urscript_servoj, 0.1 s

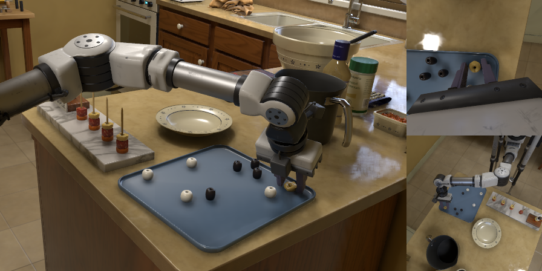R joints -7 105 95 79 102 85 -86, 841 -296 21, 45 11 -88, 23 -97 0, 32. Torso joints 565. Camera 142 -720 466, 66 63 -41, 71 -70 7
servoj([-0.1267, 1.8304, 1.6656, 1.3841, 1.7820, 1.4879, -1.5030])
rq_move(182)
set_torso([0.565])

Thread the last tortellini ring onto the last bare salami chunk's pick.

servoj([-0.1256, 1.8306, 1.6660, 1.3830, 1.7820, 1.4891, -1.5031])
rq_move(189)
